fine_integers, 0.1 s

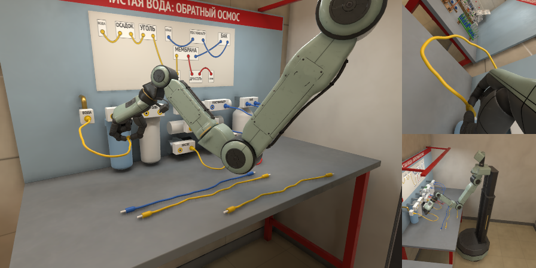R 692 161 173, 34 -19 -92, 55 84 3, 1, tips 21 41 128, 24 68 131, 8 54 76, -13 51 68. Base. Camera -41 609 396, 64 -73 -24, -76 -65 -1
69201,16120,17323,7911,26320,-1130,140,2136,4056,12816,2443,6799,13080,830,5413,7581,-1348,5148,6774,0,0,0

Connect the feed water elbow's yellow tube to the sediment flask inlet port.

71558,17149,21184,5631,25918,453,0,2368,5347,12274,2694,5528,12409,831,5457,7614,-1347,5156,6776,8,0,-6
